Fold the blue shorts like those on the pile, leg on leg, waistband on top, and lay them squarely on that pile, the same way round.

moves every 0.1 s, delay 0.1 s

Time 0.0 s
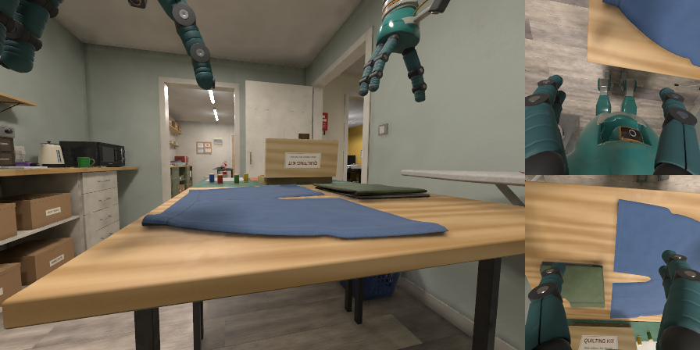C504 R569461344500600501405500470126t500425646i512574647m488574647e611437293 L466478291499600499596501529126t500575645i512426647m488426647e397432268

hold
B501498501
B505493503
B511487505
B516481508
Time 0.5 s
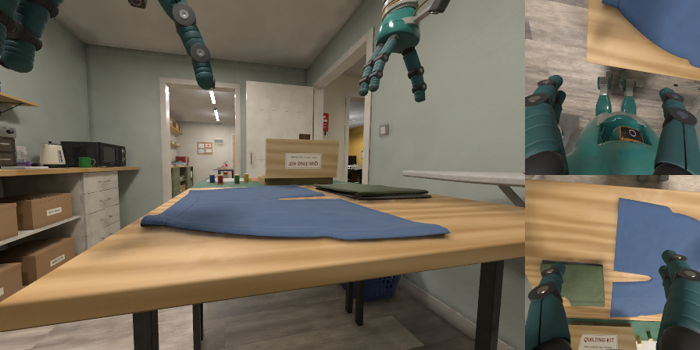C504 R569460344500600501405501470126t500425646i512574647m488574647e612438293 L466478291499600500596501529126t500575645i512426647m488426647e397432268

B520475510
B523471512
B525468513
B527466514
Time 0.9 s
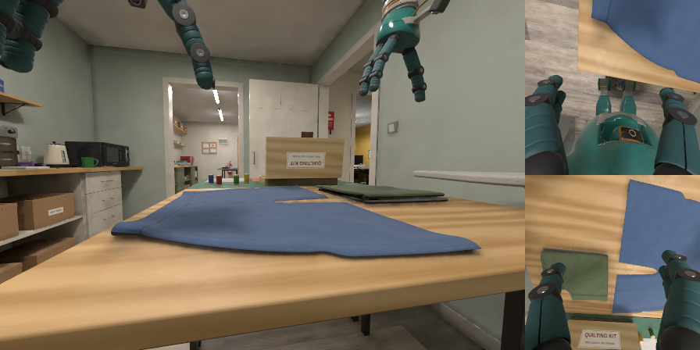C504 R569461344500600501405500470126t500425646i512574647m488574647e611438293 L466478291499600500596501529126t500575645i512426647m488426647e397432268

B527466514
B526468514
B523471512
B520475511
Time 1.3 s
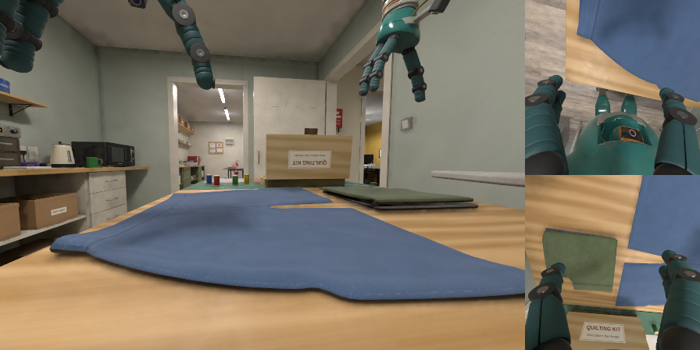C504 R569461344500600501405500470126t500425646i512574647m488574647e611437293 L466478291499600499596501529126t500575645i512426647m488426647e396432267

B517479509
B512485506
B507492503
hold
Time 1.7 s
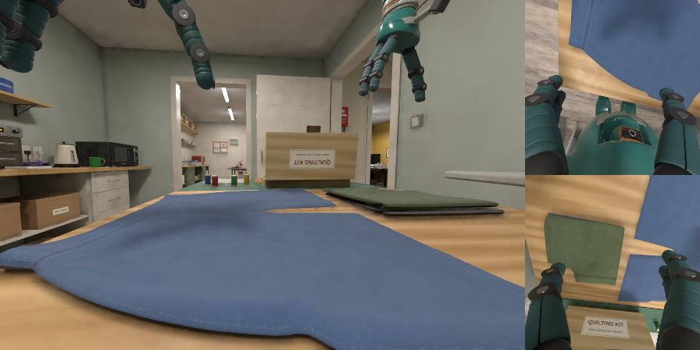C504 R569461344500600501405500470126t500425646i512574647m488574647e611437293 L466478291499600499596501529126t500575645i512426647m488426647e396432267

hold
hold
hold
hold
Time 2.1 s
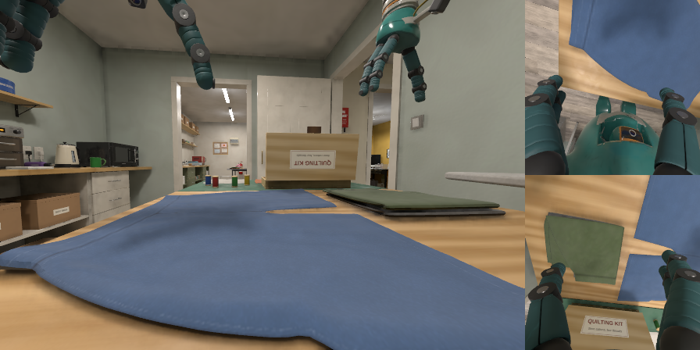C504 R569461344500600501405500470126t500425646i512574647m488574647e611437293 L466478291499600499596501529126t500575645i512426647m488426647e397432268

hold
hold
R498501502t500501500i500499500m500499500 L499500503t500498501i500501501m500501501
R496503505501500500500t500506503i500495502m500495502 L498501506t500494503i500505502m500505502
R493504508501501500500t500503501i500498501m500498501 L496502510501501500500t500497501i500502501m500502501
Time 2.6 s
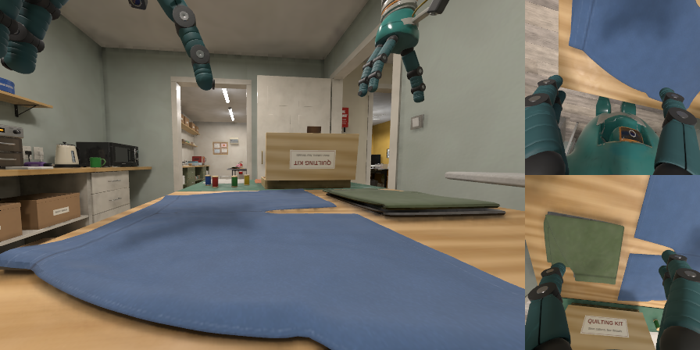C504 R568461345500600501405500470126t500426646i512573647m488573647e611437293 L466478292499600499596501529126t500573646i512427647m488427647e396433268

R491505510502501500500t500510503i500493502m500493502e495503508 L494503513t500490503i500508502m500508502
R488508513502501501500t500500498i500499499m500499499 L492503517502501500500t500500498i500501499m500501499
R486510516502501501500t500500498i500498499m500498499 L491504521502501501500t500500498i500502499m500502499
R483510519503502501500t500499497i500500498m500500498 L490504525503501501500t500501497i500500498m500500498
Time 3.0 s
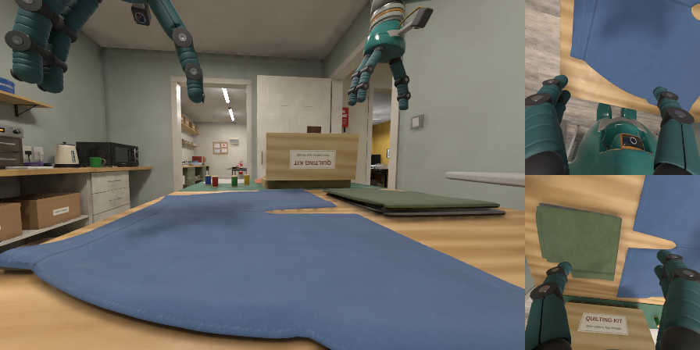C504 R563464351499600504404500472120t500431647i512568648m488568648e608438297 L462479299499600502596501528120t500569647i512432648m488432648e396435269

R481511521504502500500t500502499i500498499m500498499 L489505527503502501500t500498499i500502499m500502499
R479514524505502500500t500504499i500497499m500497499 L487506530503502500500t500496499i500503499m500503499
R478516527505502501500t500504500i500496500m500496500 L486507534503502500500t500496500i500504500m500504500
R478516528505502502500t500504500i500495500m500495500 L486507535504502501500t500496500i500504500m500504500e501506504
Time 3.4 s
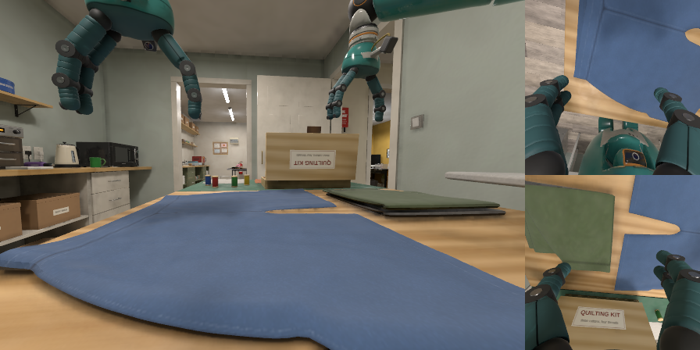C504 R554470361499599510403501475113t500434645i512565647m488565647e602437303 L457482313499600506597500525114t500566645i512435647m488435647e396439271

R478516527505502501500t500504502i500496501m500496501 L486508534504502501500t500497500i500505500m500505500e502505504
R479516527504502501500t500514503i500489502m500489502 L486508534504502501500e503507506
R480517528505502501500t500502500i500496500m500496500 L486509535504502501500t500498500i500504500m500504500e504507507
R481518528505502501500t500500499 L487510535504502501500t500497500i500504500m500504500
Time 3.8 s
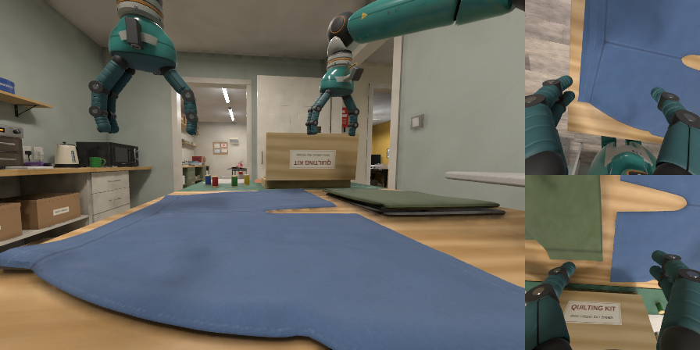C504 R545478374498599517402501478096t500444648i512557648m488557648e594438309 L451486328498599511598500522106t500562645i512440647m488440647e397442273

R482518527505502501500t500497498i500499499m500499499 L489511534504502500500t500497500i500505500m500505500
R483518528505503501500t500501499 L489512534504502500500t500497500
R484519528505503501500t500503499i500496499m500496499 L489513533504503501500t500497500i500504500m500504500
R486520528505502501500t500505500 L489513533504502501500t500497500i500503500m500503500
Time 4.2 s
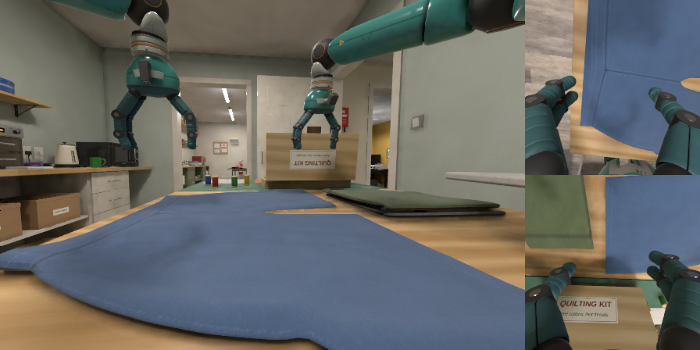C504 R536487388497597524402501482095t500442645i512555647m488555647e585441315 L445492345497599517598500518097t500558646i512445647m488445647e400446277

R488521528505502501500t500507500i500495500m500495500e482507510 L490514533504502501500t500497500i500504500m500504500
R490521528505502501500t500502500i500497500m500497500 L491516532504502501500t500497500
R491522528505502501500t500502500i500496500m500496500 L492517532504502501500t500496500i500505500m500505500
R493523529505502501500t500502500 L493518532504502501500t500496500
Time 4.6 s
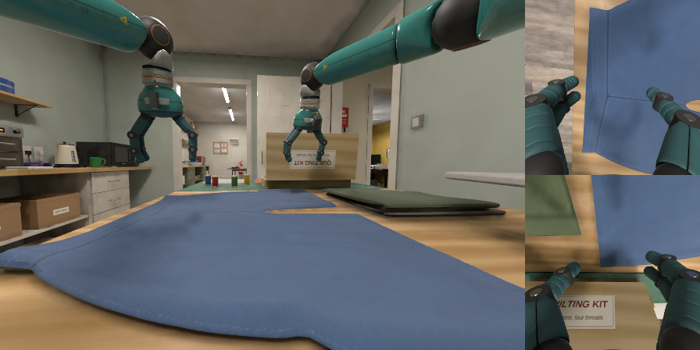C504 R532495399496595530401501485088t500446646i512551646m488551646e577445320 L442498358497598521599500515090t500555646i512448647m488448647e405451282

R494523529505502501500t500503500i500496500m500496500 L493519532503502501500t500496500i500505500m500505500
R495522527505502501500t500504500 L494517529503502500500t500497500i500503500m500503500
R496521524504502501500t500504500i500496500m500496500 L495517526503502500500t500497500i500504500m500504500
R497518521504502501500 L495515523504502501500t500497500
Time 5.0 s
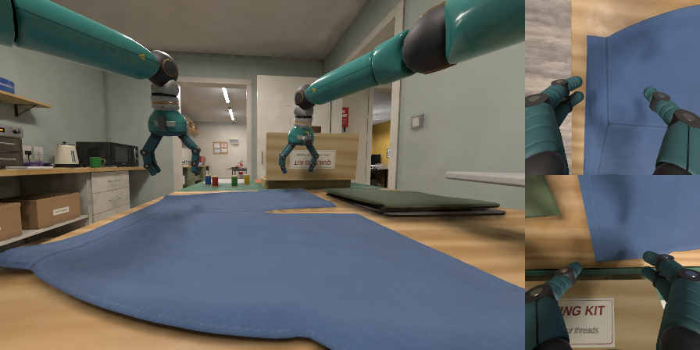C504 R530505411496593536401500488081t500450646i512548646m488548646e568452325 L439505371498597525599499512082t500551645i512453647m488453647e413457287

R497515519t500503500i500495500m500495500 L496513520t500496500i500504500m500504500
R498512515503501500500t500503500 L497510516502501500500t500496500
R498510512503501500500t500503500i500495500m500495500 L498508513502501500500t500496500i500505500m500505500
R499507509t500503500 L499506509t500496500
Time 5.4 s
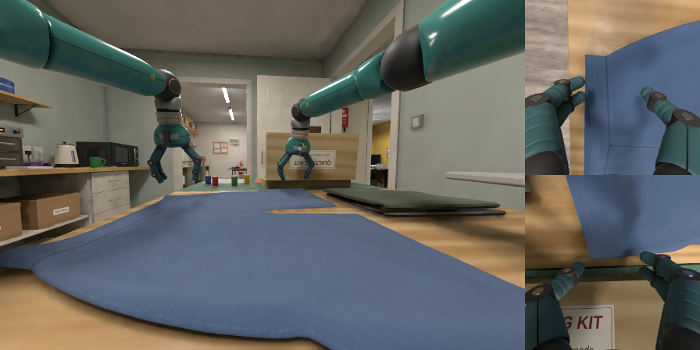C504 R529510418496592540401500490073t500453646i512543646m488543646e562457327 L438510378498596528600500510074t500547645i512456647m488456647e419461290

R500505506t500503500 L499504506
R500503503t500503500 L499502503t500497500i500501500m500501500
Rt500503500i500497500m500497500 Lt500497500i500503500m500503500
Rt500507500i500494500m500494500 Lt500493500i500506500m500506500
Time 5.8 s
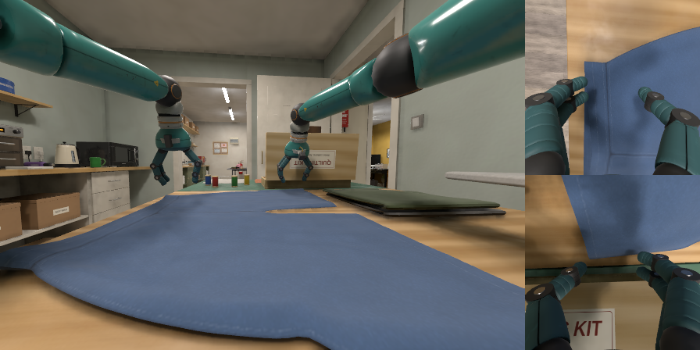C504 R529512420496592540400500490067t500456646i512541646m488541646e559459327 L438511380498596529600500510068t500544645i512459647m488459647e422461291

Rt500502500i500501500m500501500 L500500500t500498500i500501500m500501500
R500500500i500502500m500502500 Li500498500m500498500
R500502500t500498500 L500502501t500502500
R500504501500500501500 L501505501500500501500
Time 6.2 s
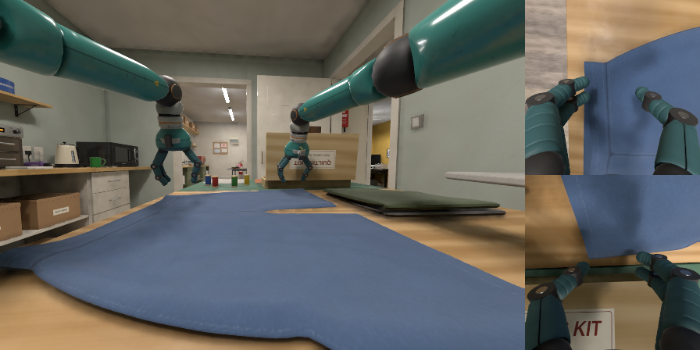C504 R529512420496592540401500490065t500459646i512540646m488540646e559459327 L438512380497596529600500510064t500541645i512460647m488460647e422462291

R500508501 L501509502
R499512501500500502500 L501512503500500501500
R499513501499499502500 L501513503499499502500
R500512501499499502500 L502514502
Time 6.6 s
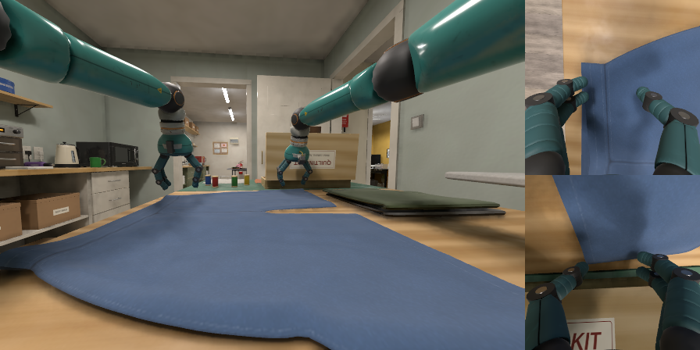C504 R528517420494592539401498490066t500458646i512541646m488541646e560462328 L438516381495596528599502510066t500542645i512459647m488459647e425464292

R499512500499499502500 L502513502499500501500
R499513500 L501512502499500501500
R499509501500499501500 L502509502
R500506501 L501507502500500501500
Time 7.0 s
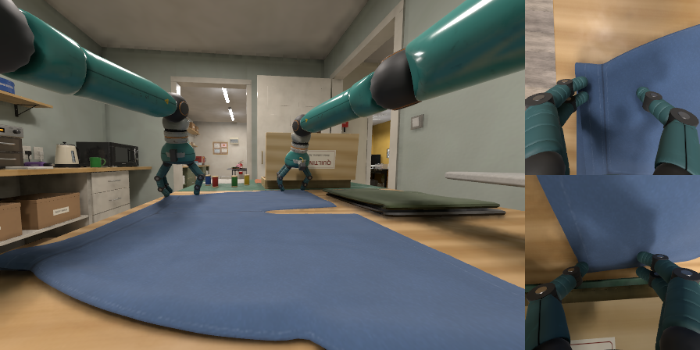C504 R528521421491592539401495488066t500458646i512541646m488541646e559465328 L439521382494596527599503510066t500542645i512459647m488459647e429467293

hold
hold
R500503500499500500500
Ri500500501
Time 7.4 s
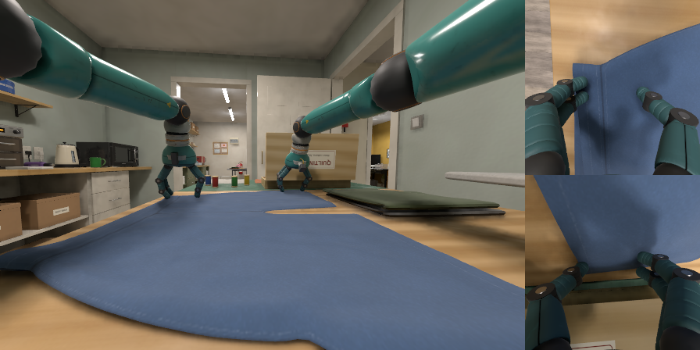C504 R528522421490592538401495488066t500458646i512541646m488541646e559465328 L439522382493596527599504510066t500542645i512459647m488459647e429467293

hold
hold
Rt500506500i500496500m500496500 L501501501t500496500i500503500m500503500
R499503500t500512498i500491499m500491499 L502502501t500497500
R498503500t500521496i500484498m500484498 L503502500t500494500i500504500m500504500
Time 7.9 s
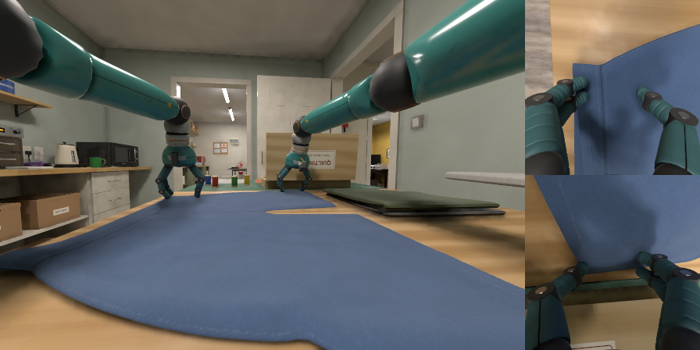C504 R527522421490592538401494488055t500465645i512538646m488536646e559465328 L439523382493596527599504510061t500539646i512461647m488461647e430468293

R498503500t500526493i500478496m500479496 L502502500t500487498i500510499m500510499
R499502500t500519495i500481497m500484497 L502501501t500498500i500501500m500501500
R500502500t500509498i500487498m500490499 Lt500492498i500507499m500508499
R500502500t500498502i500497500m500500501 L503500500t500502501i500501501m500502501
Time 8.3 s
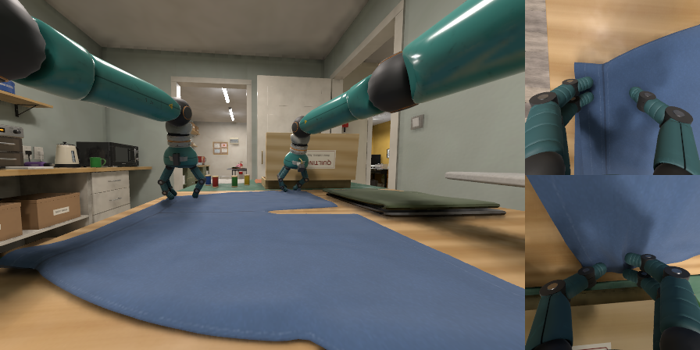C504 R526522420490592538401494488017t500486640i512521644m488519643e558465328 L440523382493596527599504510050t500533645i512466646m488466646e431468293

R499501500t500489505i500504502m500507503 L502500500t500499500i500504500m500504500
R498501501500500500500t500484505i500509503m500512503 L502500501t500499500i500501500m500501500
Rt500488503i500508503m500508502 L502500501500499501500t500493499i500505499m500505499
R498502500t500494502i500508503 L502500500t500499500i500501500m500501500
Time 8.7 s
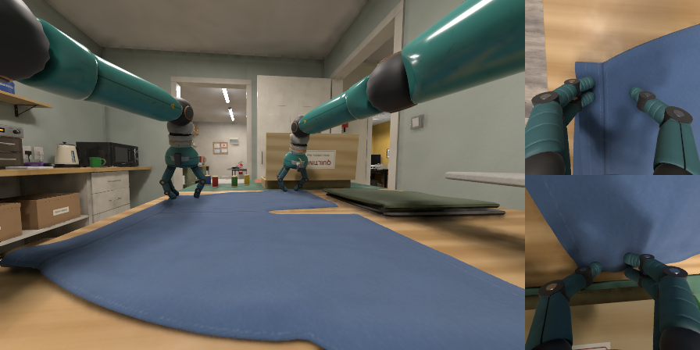C504 R526522421490592538401494488037t500472645i512525645m488527646e558465328 L441523383493596527599505511044t500530645i512469646m488469646e432468293

R497502499t500499501i500504502 L502500500t500493499i500507499m500507499
R497503499500500500500t500504500i500499501m500497500 Lt500499501i500502501m500502501
R497503500t500510498i500494499m500493499 L502501501t500496500i500503500m500503500
R497503500t500517495i500489497m500487497 L502501501t500488497i500509498m500509498
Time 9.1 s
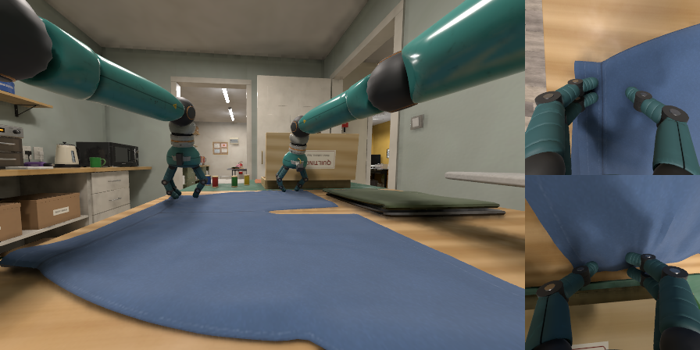C504 R525522420489592538401494488034t500474645i512524646m488526646e558465328 L442523383492596527599505511037t500526645i512473646m488472646e432468293

R497503500500499500500t500522492i500484495m500482495 L502500501t500497501i500504500m500505500
L502500501
R499501500500500501500t500509497i500491498m500491498 L503500500t500499500i500502500m500502500
R499501500t500501502i500496501m500497501 L503500500500500501500t500489496i500509498m500509498
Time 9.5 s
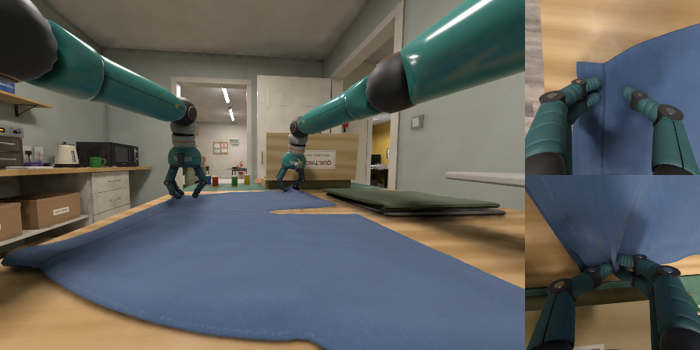C504 R524522420488592538401493487000t500494638i512511642m488510642e557466328 L443523383492596527599505511028t500522645i512477646m488477646e433468293

R498501500t500497504i500499502m500500502 Lt500497500i500504500m500504500
R498501500t500496504i500501502m500501502 L502500501i500502501m500503501
R497501500i500501502 L502500501t500501502i500500501m500500501
R497502500500499501500t500497502 Lt500490497i500507498m500508498
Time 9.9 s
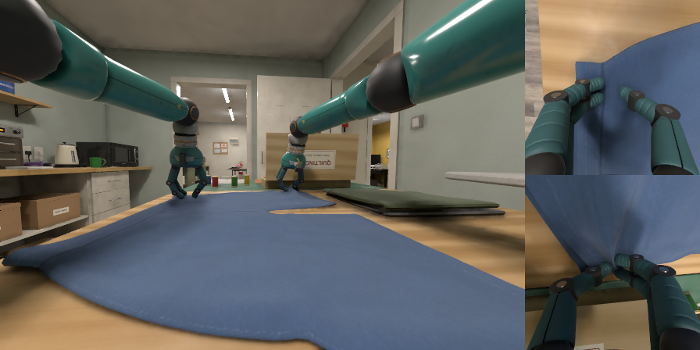C504 R523522420488592538401492488003t500490643i512510643m488512645e557465328 L444523383491596527599506511020t500518645i512482646m488481646e435468294

Rt500499501i500501502 L502501500500500501500t500497500i500504500m500505500
R498502500t500502500i500500501m500498500 L503501500t500501500i500499500m500501500
R497502500499500501500t500504499i500499501m500497500 Lt500498500i500502500m500503500
R497502500t500509496i500495499m500492498 L502500501t500500502i500501501m500502501
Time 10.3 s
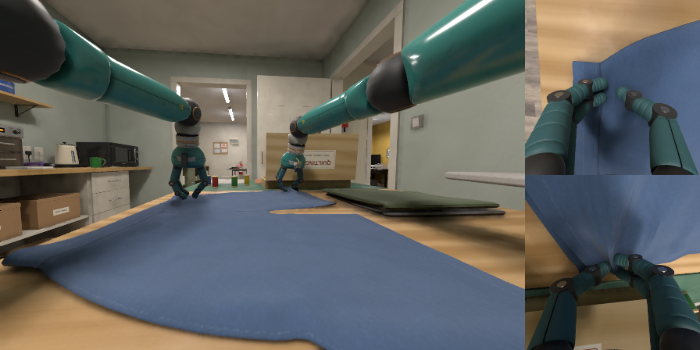C504 R523522420487592538401491487002t500490643i512508644m488511645e557466328 L444523383490596527599507511013t500514644i512484646m488485646e435468294

R497502500500499501500t500512494i500492497m500489496 L502500501t500498500i500502500m500503500
R497502500t500515493i500490496m500488495 L502500501499499501500t500490496i500509497m500509497
R497502500t500518491i500488495m500487494 L502500500t500496501i500504501m500505500
R497502500500500501500t500521488i500485493m500484492 L503501500500500501500t500498501
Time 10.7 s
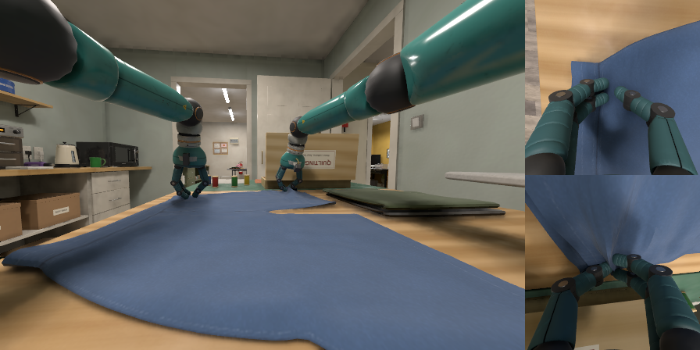C504 R522522420485591538401490486000t500492643i512507644m488508644e557466328 L446523383489596526599508512000t500507643i512491645m488491645e439468294

R497502500t500521488i500484493 Lt500501503i500500502m500501502
R498502500500499501500t500521487i500483492m500484492 L500501501t500497501i500504501m500503501
Rm500484492 Li500505500m500504500
L501500500t500495500i500505500m500505500
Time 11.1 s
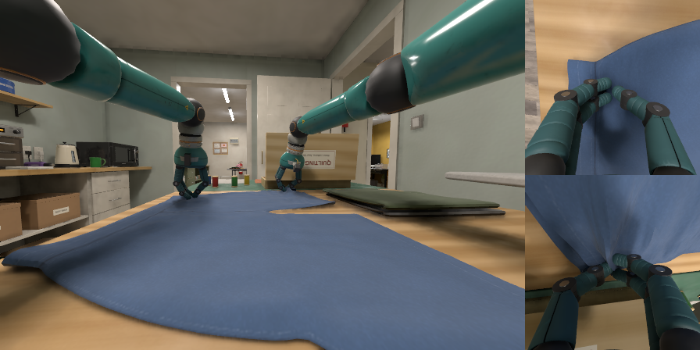C504 R521522420484591538402489486000t500493643i512507644m488507644e557466328 L446523383489596527599508512000t500506645i512492647m488493647e439468294

Rt500521487 Lt500495500i500506500m500506500
Li500506500
Lt500492496i500507497m500507497
Lt500480488i500517491m500517491
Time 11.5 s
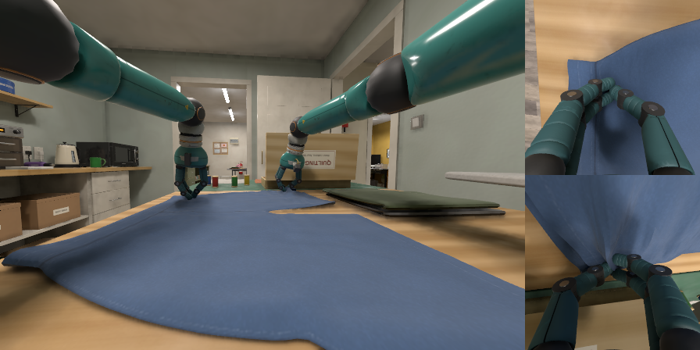C504 R521522420484591538402489486000t500493643i512507644m488506644e557466328 L446523383489596527599508512000t500504646i512496648m488496648e439468294

Lt500471481i500524486m500524486
Lt500471481i500523486m500524486
Lt500474482i500522487
Lt500476483m500521488
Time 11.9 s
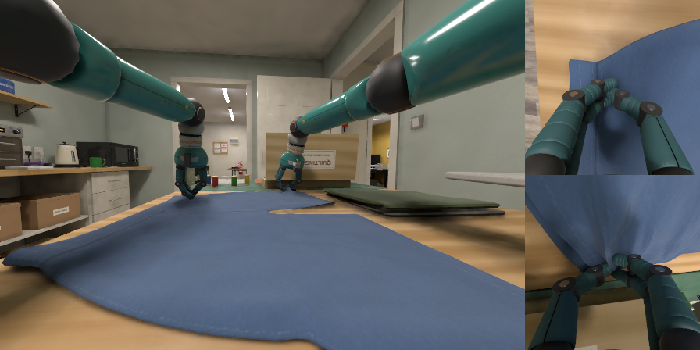C504 R521522420484591538402489486000t500493643i512507644m488506644e557466328 L446523383489596527599508512000t500498643i512501645m488501645e439468294

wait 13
L500497501
L500495501t500478484i500519489m500518489
L500496500t500486490i500511493m500511493
Lt500498498i500502498m500502498
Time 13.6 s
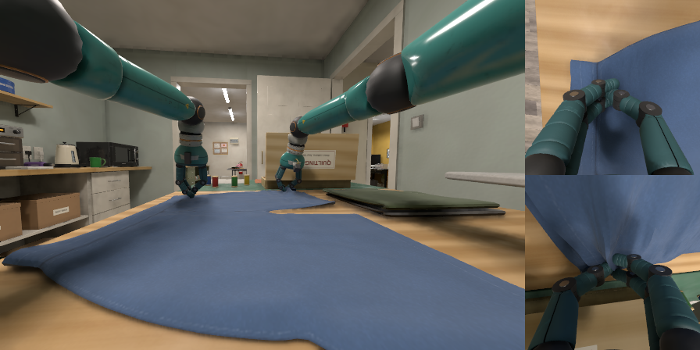C504 R521522420484591538402489486000t500493643i512507644m488506644e557466328 L446521383489596527599508512000t500498643i512501645m488501645e439467294

Lt500516502i500486501m500486501
L499500501t500510502i500493502m500493502
Lt500517502i500486502m500485502
L499500500500500499500t500511503i500492502m500491502
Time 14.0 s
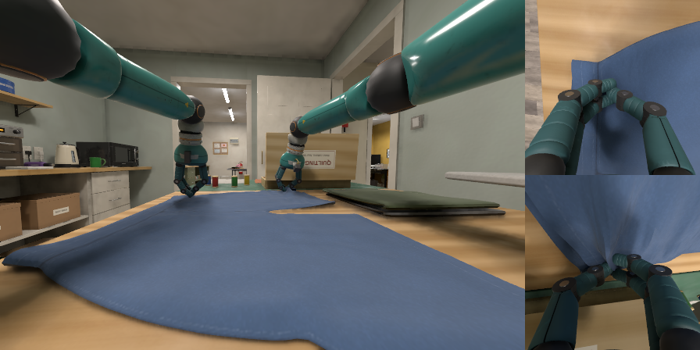C504 R521522420484591538402489486000t500493643i512507644m488506644e557466328 L445521383489596527599508512000t500506643i512494646m488494646e440467294

L499500500t500514501i500487501m500487501
L498500501501500499500t500504500i500496500m500496500
L499499501t500511500i500489500m500489500
L498499501t500503500i500497499m500497499
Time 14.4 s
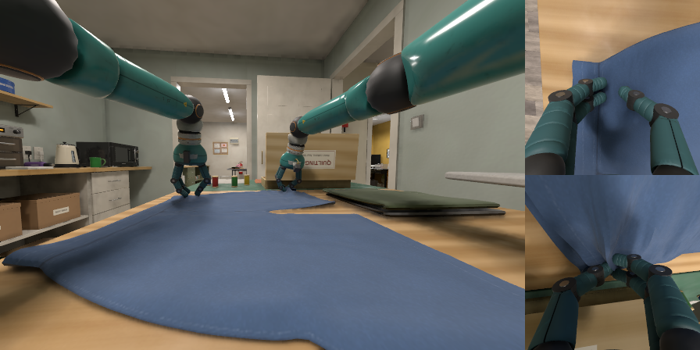C504 R521522420484591538402489486000t500493643i512507644m488506644e557466328 L445521383490596527599507512018t500518645i512483647m488483647e437467294

L498499501t500509501i500491500m500490500
L499500501500501499500t500503501i500497500m500497500
L499500500t500508500i500491500m500491500
L498500500t500503500i500497500m500497500
